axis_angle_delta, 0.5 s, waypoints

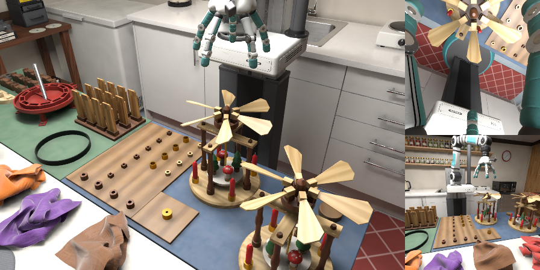R 486 221 1226, 0 0 -100, -43 -90 0, 158, tips 0 -90 147, 86 -28 147, 53 73 147, -53 73 147, -86 -28 147. Base. Camera 1142 616 1509, -66 -49 -57, -58 81 -2

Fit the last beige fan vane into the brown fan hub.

done
